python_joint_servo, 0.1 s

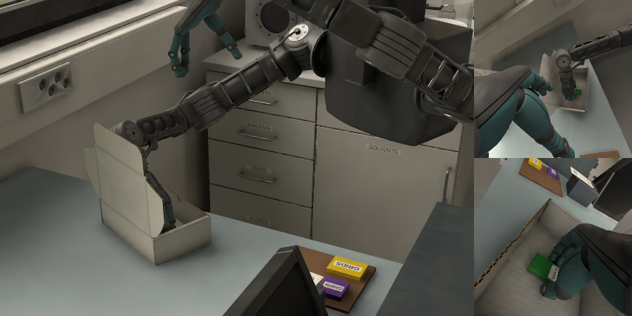R joints 53 28 -44 72 84 -85 -63, 593 -147 19, -1 0 -100, -3 100 0, 41, tips 15 18 124, 21 74 125, 4 75 125, -12 75 122. L joints 121 7 -82 58 110 -97 5, 520 -30 434, -20 26 -95, -58 75 33, 96, tips 15 12 123, 21 -106 124, 4 -106 125, -12 -107 122. Torso joints 272. Base. Camera 1294 1048 859, -55 -71 -43, -79 62 -1
right.servo_j([0.926, 0.496, -0.769, 1.256, 1.474, -1.484, -1.105])
right.gripper.move(0.041)
right.move_thumb(0.015, 0.018, 0.124)
right.move_index(0.021, 0.074, 0.125)
right.move_middle(0.004, 0.075, 0.125)
right.move_ring(-0.012, 0.075, 0.122)
left.servo_j([2.106, 0.124, -1.434, 1.015, 1.912, -1.692, 0.091])
left.gripper.move(0.096)
left.move_thumb(0.015, 0.012, 0.123)
left.move_index(0.021, -0.106, 0.124)
left.move_middle(0.004, -0.106, 0.125)
left.move_ring(-0.012, -0.107, 0.122)
torso.move(0.272)
base.move(0.000, 0.000, 0.000)

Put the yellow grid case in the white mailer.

right.servo_j([0.929, 0.496, -0.767, 1.258, 1.476, -1.487, -1.102])
right.gripper.move(0.042)
right.move_thumb(0.015, 0.019, 0.124)
right.move_index(0.021, 0.075, 0.125)
right.move_ring(-0.012, 0.076, 0.122)
left.move_thumb(0.016, 0.012, 0.123)
left.move_index(0.021, -0.106, 0.125)
left.move_middle(0.004, -0.107, 0.125)
left.move_ring(-0.013, -0.106, 0.122)
